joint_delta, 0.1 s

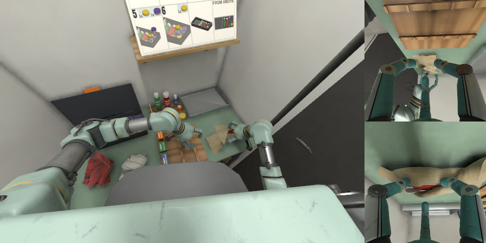R joints 1 21 9 106 61 -100 -43, 456 -348 846, 44 12 -89, 24 94 24, 70, tips 0 -43 146, 37 22 147, -37 21 147. L joints 56 18 -84 108 77 -77 -34, 396 -94 935, 6 -50 -87, 80 54 -25, 43, tips 0 30 147, 26 -15 147, -26 -15 147. Torso joints 507. Base. Head -5 55. Camera 97 -8 1531, 57 -5 -82, -9 -100 0

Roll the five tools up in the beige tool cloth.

R511498495490496501500501t500500500i500501500m500500500 L500500500500500500500499t500500500i500500500m500500500 B500500500
